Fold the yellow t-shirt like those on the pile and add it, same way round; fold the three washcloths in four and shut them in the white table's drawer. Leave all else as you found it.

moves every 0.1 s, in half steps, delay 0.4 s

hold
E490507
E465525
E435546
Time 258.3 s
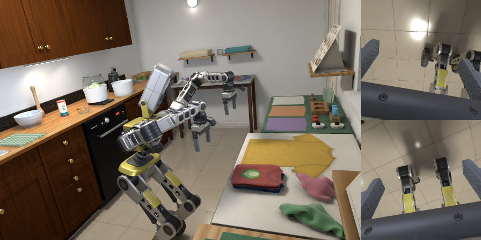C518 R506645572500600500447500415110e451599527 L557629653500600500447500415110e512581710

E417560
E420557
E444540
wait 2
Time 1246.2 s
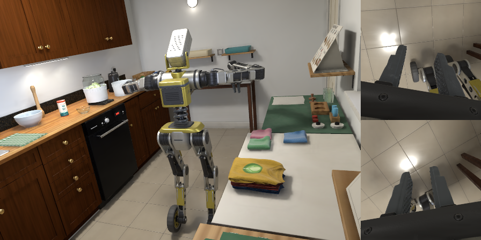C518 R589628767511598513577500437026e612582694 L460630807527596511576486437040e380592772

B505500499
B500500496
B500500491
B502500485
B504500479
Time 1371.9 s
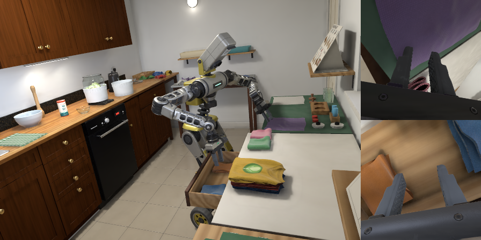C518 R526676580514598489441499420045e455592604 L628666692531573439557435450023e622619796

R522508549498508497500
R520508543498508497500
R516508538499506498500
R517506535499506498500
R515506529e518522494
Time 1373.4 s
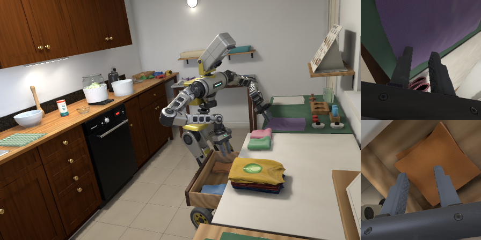C518 R540680610517597482428500431036e464608601 L628666692531573439557435450023e622619796

R512518509506480505500
R514520509506478505500
R513522510506476505490
R513522510506476505500
R512520509505478504500
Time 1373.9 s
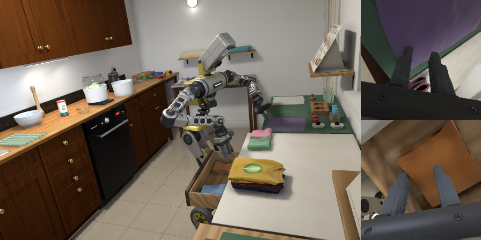C518 R541683611517598487435501424036e465610600 L628666692531573439557435450023e622619796

R509516508505482504500
R509512508505486504500
R508510507504488502500
R505510504503490500500
R503506500501494502497
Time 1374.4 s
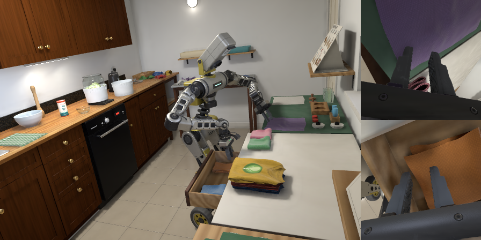C518 R545689614514599497454504411026e470616600 L628666692531573439557435450023e622619796

R500502500501498502497
R500500500500500500500
hold
hold
hold
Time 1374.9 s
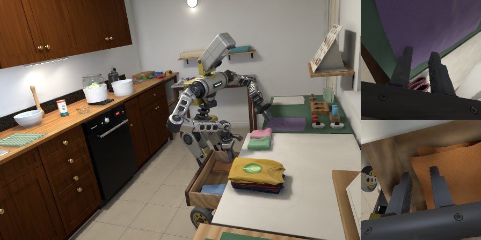C518 R547692615512599502463506407026e473618600 L628666692531573439557435450023e622619796

hold
R501506502501500502500
R501514502504500505508
R503516500505500506500
R503516500504500505500
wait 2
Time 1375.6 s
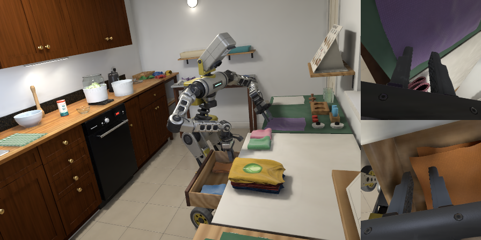C518 R547692615511599502464506407023e473619600 L628666692531573439557435450023e622619796

hold
R500502500
R502504499
R500506497
R499508498
R500508500
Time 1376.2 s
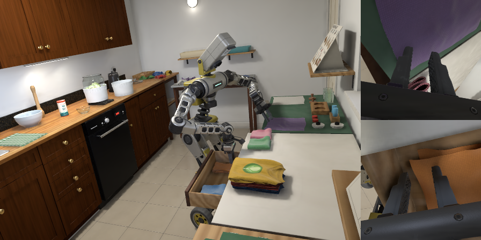C518 R548695616508600505463507407031e475621600 L628666692531573439557435450023e622619796

R500506500
R500506500
R500506500
R500506500
R500506500498500501500
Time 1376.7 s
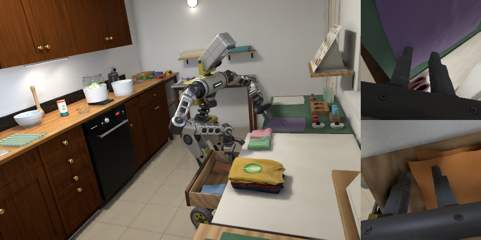C518 R548697615508600505463507407031e475622600 L628666692531573439557435450023e622619796

R500506500
hold
hold
hold
hold
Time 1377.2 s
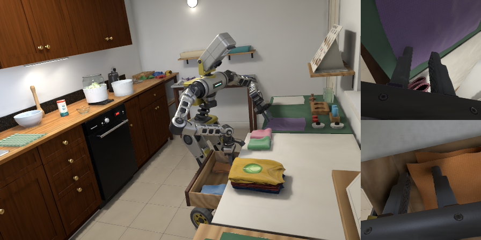C518 R548699615508600504463507407031e476622600 L628666692531573439557435450023e622619796

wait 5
R500502500
R500504500
R500506500
R500506500
R500506500
hold
R500506497503500500500
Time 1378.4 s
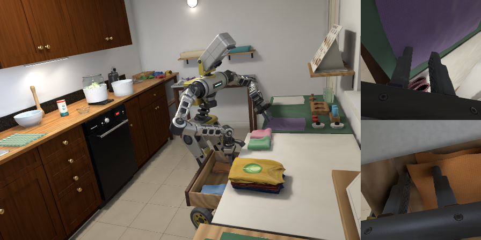C518 R548699615507600504463506407031e476623600 L628666692531573439557435450023e622619796

R499506496
R497504492500500500500
R496506491498500501500
R496506491497500502500
R494506489494500502500
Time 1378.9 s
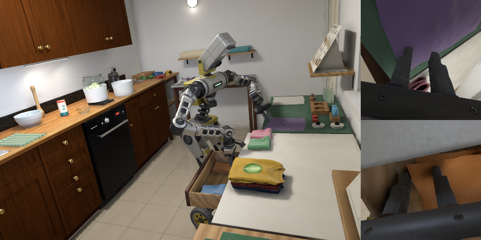C518 R548700615507600505463507407031e476623600 L628666692531573439557435450023e622619796

R494506489492500503500
R496504491491500504500
R497504492491500504500
R495504494490500503500
R496504495490500503500
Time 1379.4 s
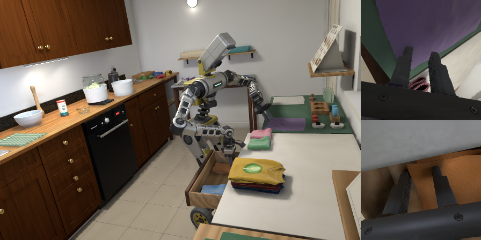C518 R547700613506600501463503407031e476623600 L628666692531573439557435450023e622619796

R499504498492500503500
hold
R499504498
hold
hold
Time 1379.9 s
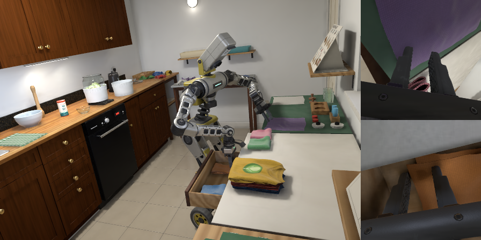C518 R546701611502600492463494407031e477624601 L628666692531573439557435450023e622619796

R499504498498500501496
R498504497
R498504494496500501495
R497504492494500502500
hold
R498502494
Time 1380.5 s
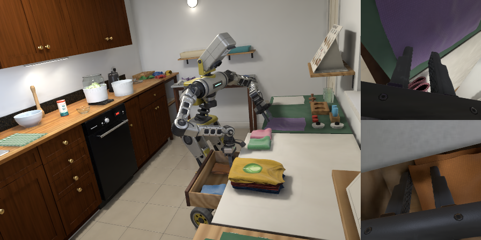C518 R546701611501600491463492407027e478625601 L628666692531573439557435450023e622619796

hold
hold
hold
R498502497500500500500
R496502495505500496500
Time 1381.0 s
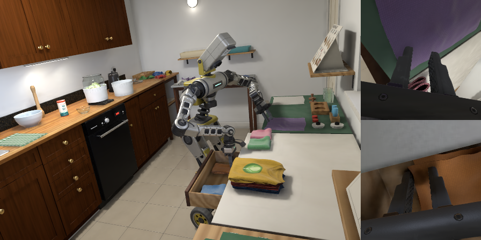C518 R546701611501599489464490407022e478625601 L628666692531573439557435450023e622619796

R498502494511500494496
R499500496515500493500
R499502496518500494496
R496504495515500493500
R497504492509500496493
R496504491504500499493
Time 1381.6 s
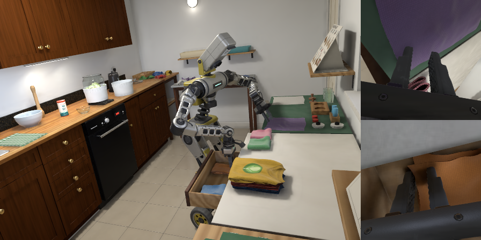C518 R546700610504600494463496407018e476624600 L628666692531573439557435450023e622619796

R497506492501500502495
R496504495500500500495
R498504497500500500495
hold
hold
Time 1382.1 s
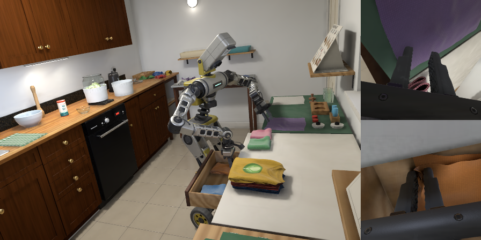C518 R545700608507600503463506407010e474620600 L628666692531573439557435450023e622619796

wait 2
R497500500
R497494500
R497486500
R496480498
R494476499
R494478499
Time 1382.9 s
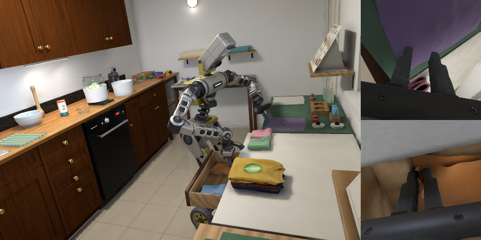C518 R545700608507600503463506407009e473620600 L628666692531573439557435450023e622619796

R496482498
R497486500
hold
hold
hold
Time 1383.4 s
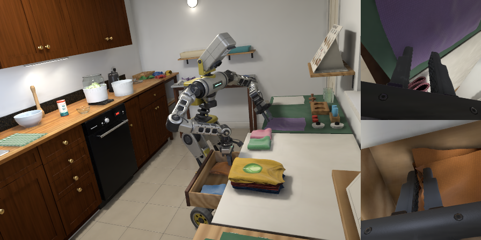C518 R543695607507600503463506407009e471617600 L628666692531573439557435450023e622619796

R500496500 L500496500
R500482500e500482500 L500482500e500482500
R500466500e500464500 L500466500e500464500
R502454499e500454500 L500454500e500456500
R500452500e499454498 L500450500e500456500
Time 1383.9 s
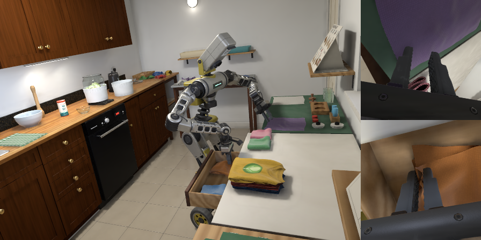C518 R543693607507600503463506407009e471616600 L628666692530574439557435450023e622619796

R500452500e497456500 L500452500e500456500
R500462500e500460500 L500462500e500458500
R500480500e503470500 L500480500e499470498
Re501490502
R500500500 L500500500
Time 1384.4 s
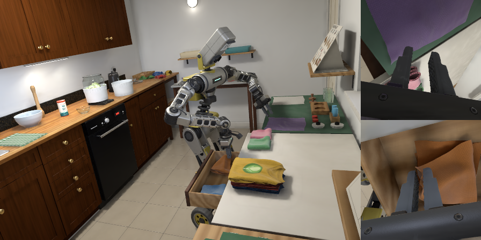C518 R543682607507600503463506407009e471607599 L628655692531573439557435450023e622610796

hold
hold
hold
R495488494500502500500
R490478487
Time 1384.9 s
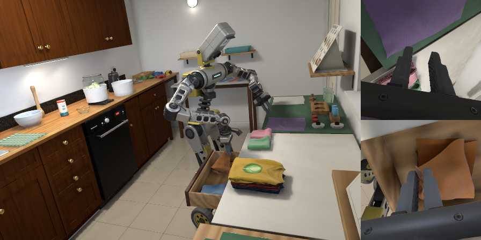C518 R543678607507600503463506407009e471601600 L628651692530573439557435450023e622604796

R489472486500502500500
R489470486501502502500
R488470484501504502500
R489468483
R489464483500504500500
R489462483
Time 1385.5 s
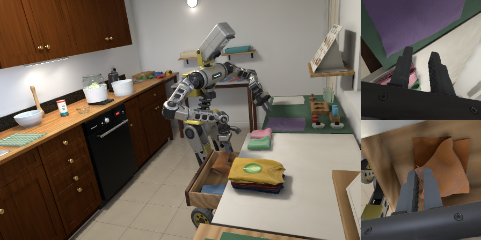C518 R541674605507600503462506408009e469598600 L628651692531573439557435450023e622604796

R489458483500504503500
R489454483
R489448483501504502500
R493444485500506500500
R494440489500506500500
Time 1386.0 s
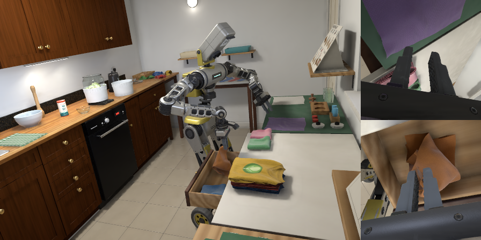C518 R538665601507600503459506409009e465591600 L628651692531573439557435450023e622604796

R498436494500506500500
R501432494499508498500
R504428495499510498500
R505422494497510500500
R510418493497510500500
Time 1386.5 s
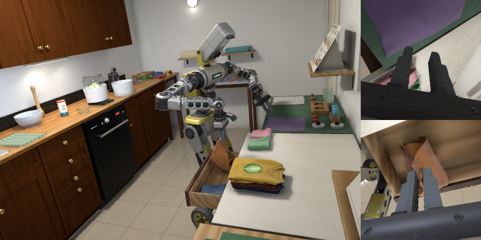C518 R536650597506600503455505411009e461585601 L628651692531573439557435450023e622604796

R512416493499510498500
R512416493498510497500
R515418493496510498500
R518418494495510496500
R523418497494510495500e547500479
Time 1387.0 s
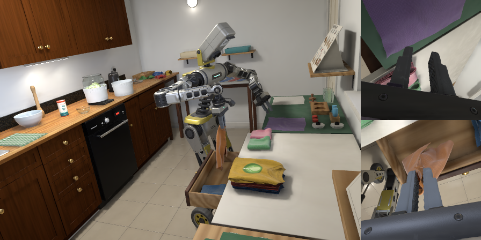C518 R537630595508600500448504415009e461582601 L628651692531573439557435450023e622604796

R527418502494510495500e551488478
R533420507492510493500e557476479
R539424511492510493500e553460484 Le499500498
R543430513491510494500e547448489
R543438513492510493500e545446493
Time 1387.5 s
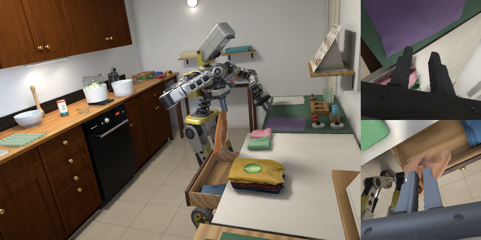C518 R542607593511599495440503420009e471583596 L628651692531574439557435450023e622604796

R543448513492510493500e542456496
R543456513492510493500e542460498
R544464514492508493500e540466500
R545468516495506494500e541470501
R543472517495506494500e536464505
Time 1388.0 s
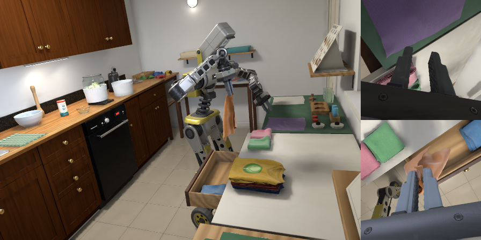C518 R551588596515598487433500426009e485573592 L628651692531573439557435450023e622604796

R542474518495506494500e530462507
R541478517495506494500e527462509
R541482517495506496500e526464511
R538484516495504496500e524466512
R535486516496504495500e521468511
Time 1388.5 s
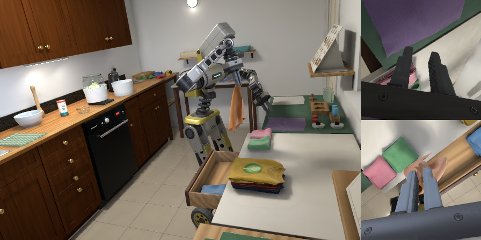C518 R564577600519596479427500432009e496563592 L628651692531573439557435450023e622604796

R533488513496504495500e517468512
R531490514498504497500e515468513
R531492514498504497500e517470515
R528494514498504497500e519480511
R516496508e512490506
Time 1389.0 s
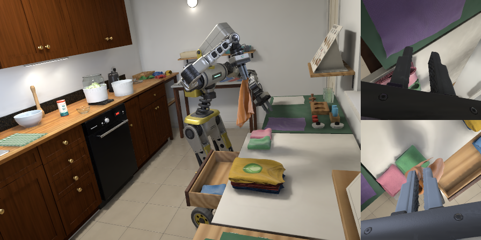C518 R575572605522594474424500436009e503553595 L628651692531573439557435450023e622604796

R506498501499500498500
hold
hold
hold
hold
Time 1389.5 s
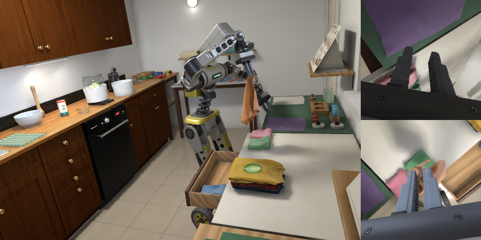C518 R582570608523593471421500438009e508546598 L628651692531573439557435450023e622604796

hold
hold
hold
hold
hold
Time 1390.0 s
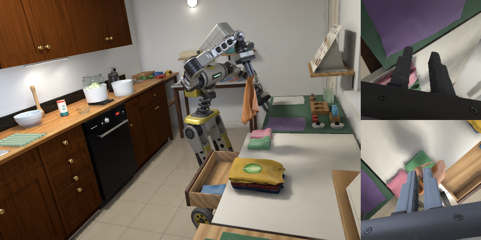C518 R582570607523593471421500438009e507546598 L628651692531573439557435450023e622604796

hold
hold
hold
hold
hold
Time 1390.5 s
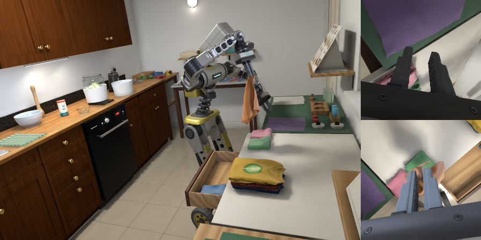C518 R582570607523593471421500438009e507546598 L628651692531573439557435450023e622604796

hold
hold
hold
hold
hold
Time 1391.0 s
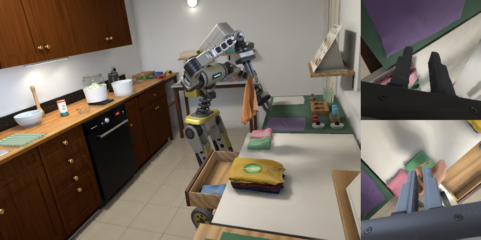C518 R582570607523593471421500438009e507546598 L628651692531573439557435450023e622604796

hold
hold
hold
hold
hold
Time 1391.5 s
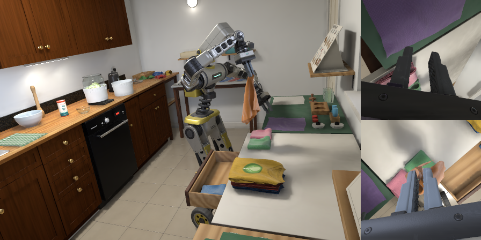C518 R582570607523593471421500438009e507546598 L628651692531573439557435450023e622604796

B498500500
B491500500
B478500500
B464500501
B452500501
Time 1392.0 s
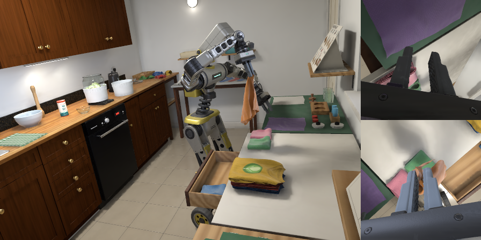C518 R582570607523593471421500438009e507546598 L628651692531573439557435450023e622604796

B444500500
B440500500
B439500500
B442500501
B449500501
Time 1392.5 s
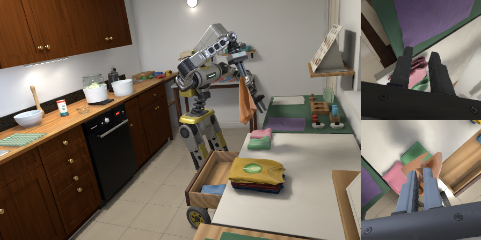C518 R573570614523593471422500438009e496546607 L620651699530574440557435450023e611604805

B458500500
B470500500
B483500500
B495500502
B501500510
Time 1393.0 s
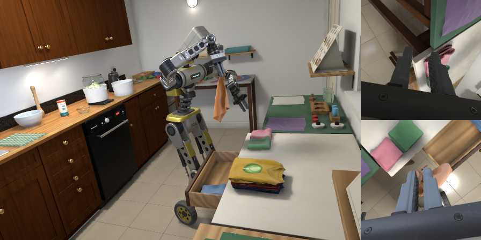C518 R546569636524593471422500438009e471546626 L592651721531573439557435450023e586604825

B502500523
R502500503 B500500536
L500500503 B499500548
B499500557
B500500565
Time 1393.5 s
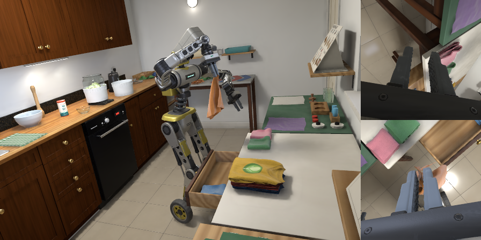C518 R540570642524593471422500437009e466546631 L586651727531573440557435450023e578604831

B500500570
R501500502 L501500502 B499500574
B499500575
B500500575
B500500571
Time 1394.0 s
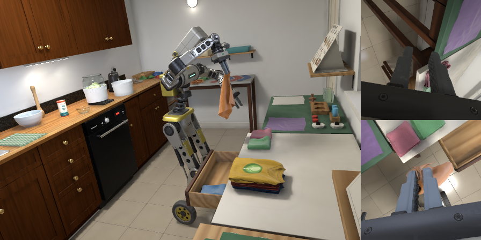C518 R560570655529593476436500424009e489546631 L588651747542573447566435462023e561604848

B500500566
B500500558
B500500549
R500500498 L500500498 B500500538
B500500526
